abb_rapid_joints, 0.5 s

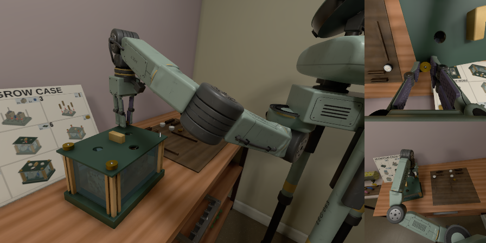R joints -57 108 73 84 73 108 166, 746 115 179, 1 0 -100, 31 95 0, 22. Torso joints 615. Base. Camera 401 586 395, 27 -90 -34, -94 -32 11
MoveAbsJ [-57.0,107.9,73.1,83.8,73.4,107.8,166.0], vmax, fine, tool0;
g_MoveTo 22.4;
Set_torso [615.0];
Set_base [0.0,0.0,0.0];

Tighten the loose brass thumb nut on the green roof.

MoveAbsJ [-57.6,110.9,76.2,83.5,70.2,105.2,126.2], vmax, fine, tool0;
g_MoveTo 37.4;
Set_base [0.0,0.1,0.0];
